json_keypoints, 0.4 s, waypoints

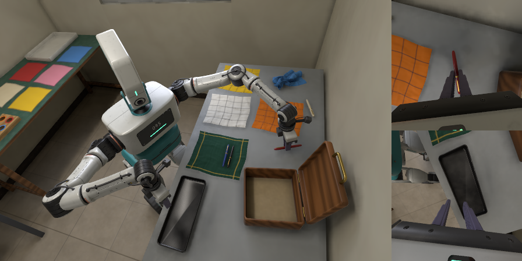R 394 -199 148, 0 0 -100, 100 -6 0, 40. L 603 410 42, 10 11 -99, 76 -65 0, 13. Base. Camera 841 -277 1052, -52 36 -77, 71 69 -15
{"right": {"points": [393.4, -199.5, 267.5, 363.9, -197.7, 147.5, 423.5, -201.1, 147.6]}, "left": {"points": [590.9, 396.3, 160.8, 615.6, 399.3, 42.3, 590.8, 420.6, 42.2]}, "base": [0.0, 0.0, 0.000]}

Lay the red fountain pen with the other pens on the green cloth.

{"right": {"points": [393.5, -199.5, 267.7, 363.9, -197.7, 147.6, 423.5, -201.1, 147.8]}, "left": {"points": [539.0, 370.7, 190.0, 561.7, 364.8, 71.4, 549.3, 391.8, 71.4]}}
